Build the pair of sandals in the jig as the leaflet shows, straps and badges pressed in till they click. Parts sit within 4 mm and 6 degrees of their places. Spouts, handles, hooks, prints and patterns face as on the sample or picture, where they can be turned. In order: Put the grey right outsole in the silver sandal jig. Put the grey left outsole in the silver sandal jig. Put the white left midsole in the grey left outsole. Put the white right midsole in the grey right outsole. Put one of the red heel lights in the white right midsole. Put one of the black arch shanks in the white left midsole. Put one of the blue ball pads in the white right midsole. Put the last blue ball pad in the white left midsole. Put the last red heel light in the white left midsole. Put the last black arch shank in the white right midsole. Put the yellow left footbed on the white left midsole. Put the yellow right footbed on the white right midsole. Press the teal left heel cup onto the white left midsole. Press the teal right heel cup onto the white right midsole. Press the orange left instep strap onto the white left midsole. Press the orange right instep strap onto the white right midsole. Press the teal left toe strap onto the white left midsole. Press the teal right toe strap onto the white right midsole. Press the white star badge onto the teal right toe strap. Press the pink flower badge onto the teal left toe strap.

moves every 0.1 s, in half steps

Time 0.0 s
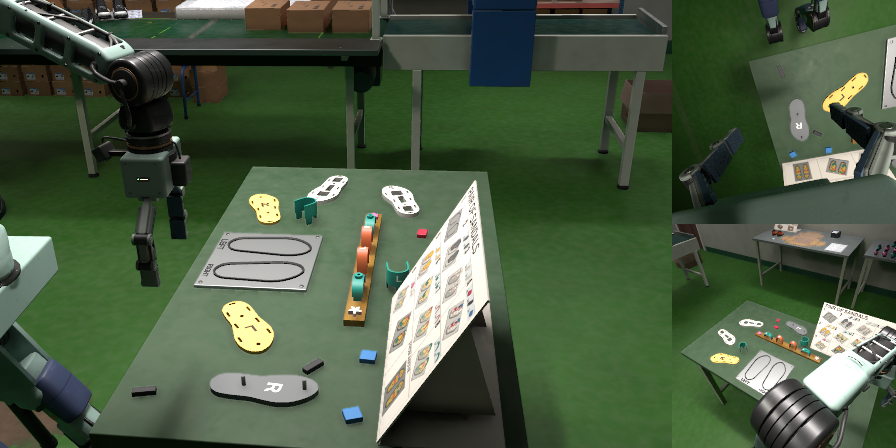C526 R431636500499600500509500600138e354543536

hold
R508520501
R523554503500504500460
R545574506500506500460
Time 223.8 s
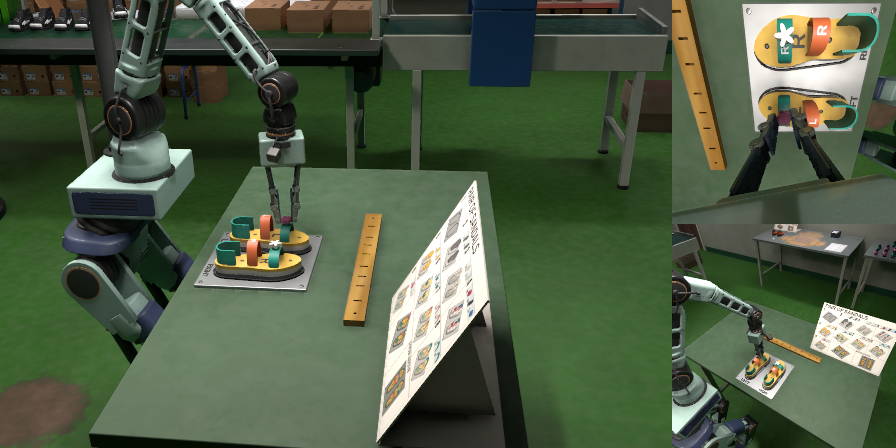C526 R467677631500600500401500487023e409546657

R500514500
R500522500
R500528500
R500534500
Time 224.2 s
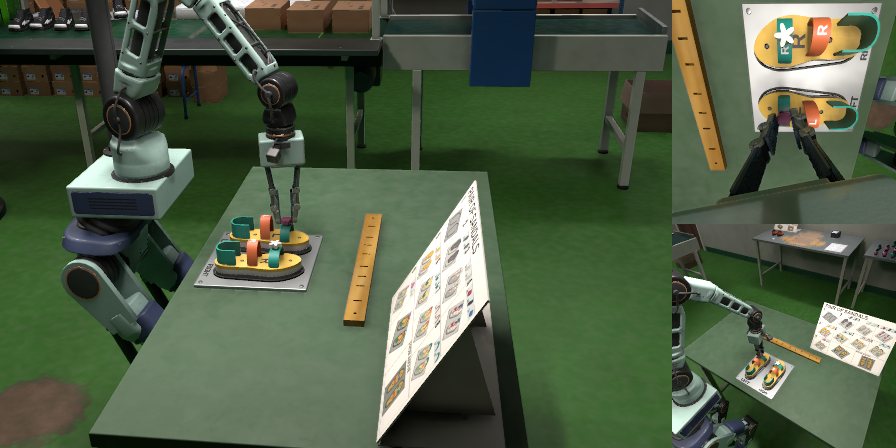C526 R467677631500600500401500487023e410546657

hold
hold
R500516502
R500498502
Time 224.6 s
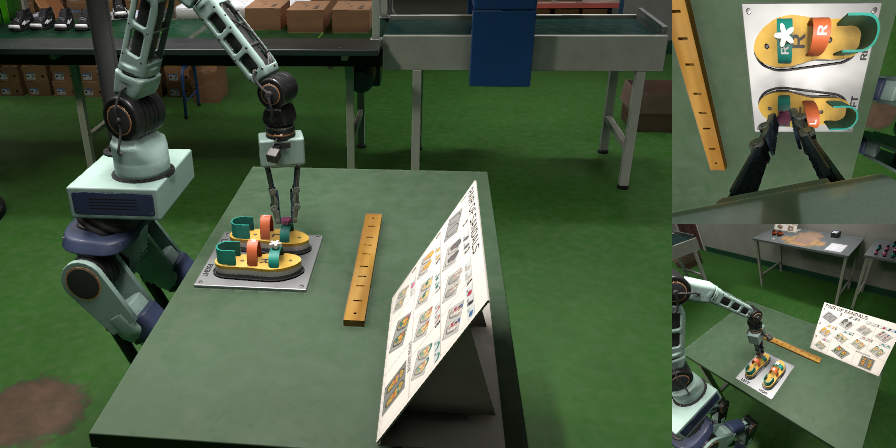C526 R467677631500600500401500487023e409546657

R500494502
hold
hold
hold
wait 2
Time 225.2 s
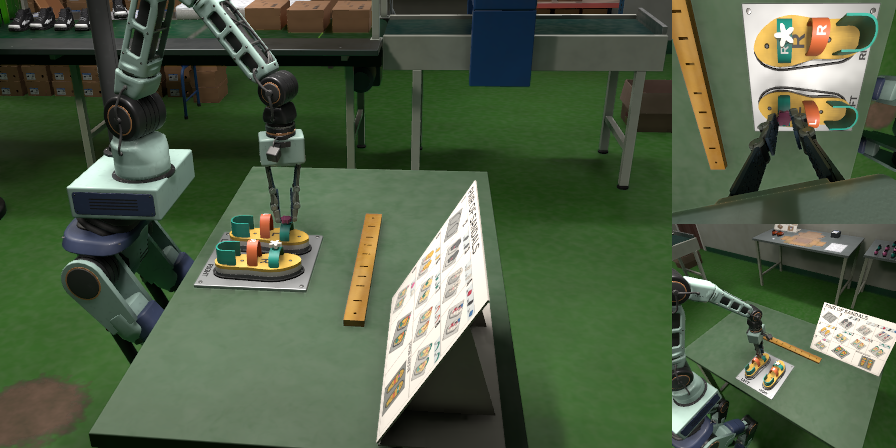C526 R467677631499600500401499487023e409546658

hold
R500500498
R500502498500500500510
hold
R500502500
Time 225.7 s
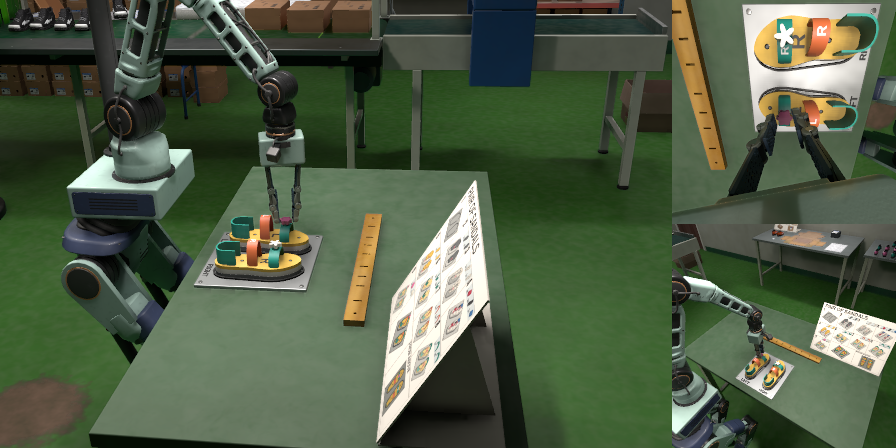C526 R467677631500600500401500487033e409546657

hold
hold
hold
R500486500
R500468500500500500537
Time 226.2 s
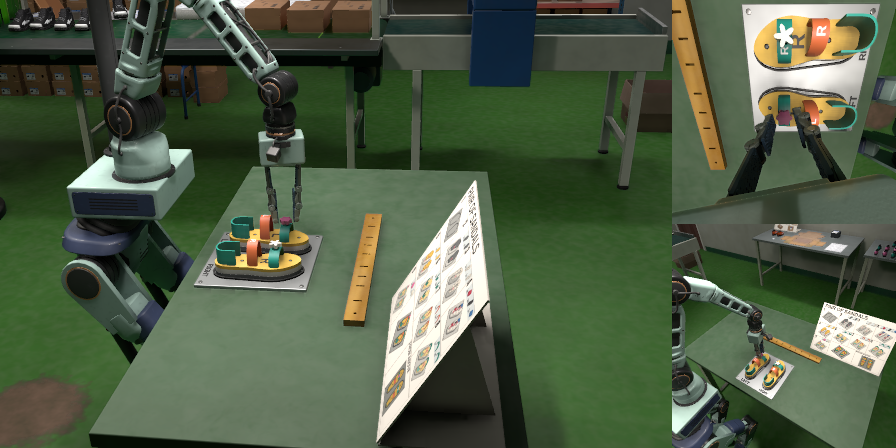C526 R467676631500600500401500487033e408545658

R500442500
R500420500
R498410500
R498414500
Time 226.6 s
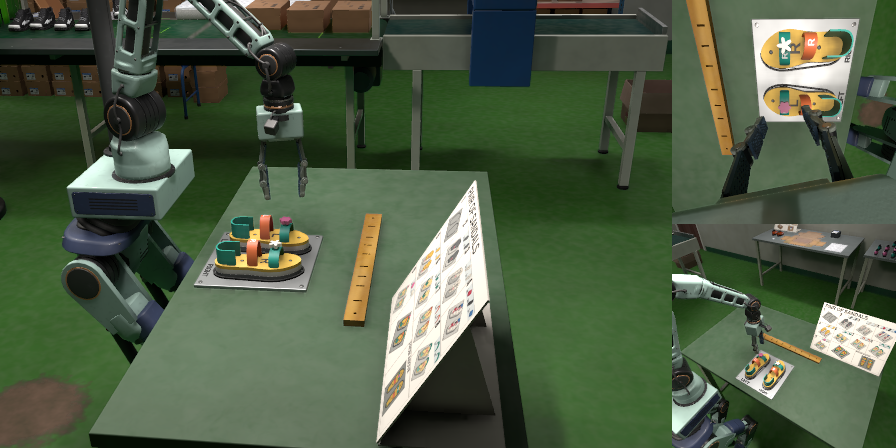C526 R466660631500600500401500487069e399542662

R500434500
R500460500
R502482500
hold
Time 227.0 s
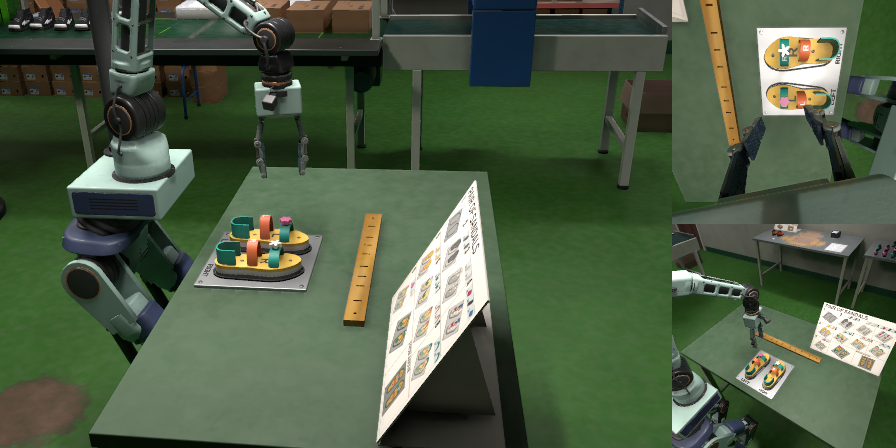C526 R467649631500600500401500487070e395541665

hold
hold
hold
hold
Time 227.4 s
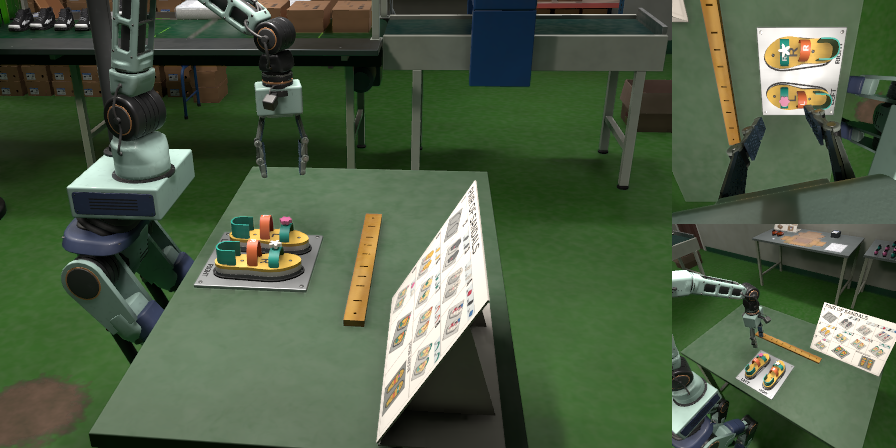C526 R467649631500600500401500487070e395541665

hold
hold
hold
hold
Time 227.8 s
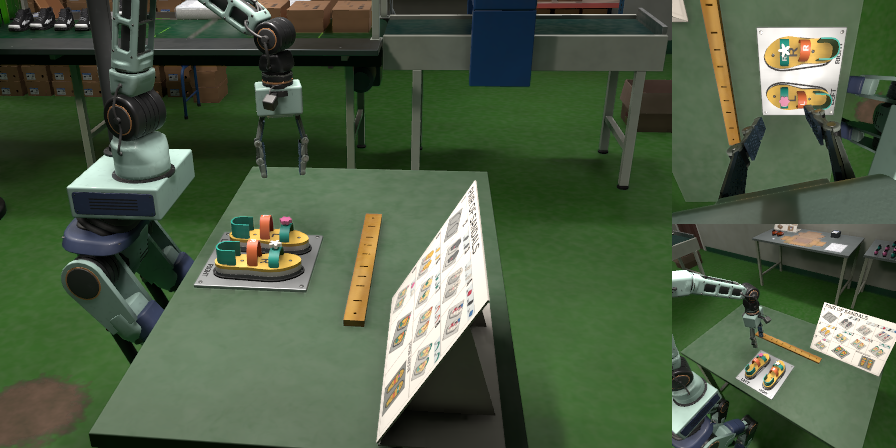C526 R467649631500600500401500487070e395541665

done
